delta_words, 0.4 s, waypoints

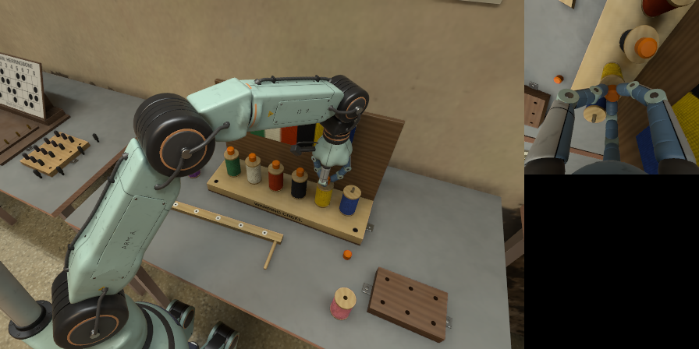R 146 604 516, -2 100 1, 43 0 90, 16, tips 0 -14 146, 14 8 146, -15 9 145. Base. Camera 753, -3 75 66, 100 4 0

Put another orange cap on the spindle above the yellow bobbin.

R up 5 close 13t500499500i501501500m499501500 B500500500
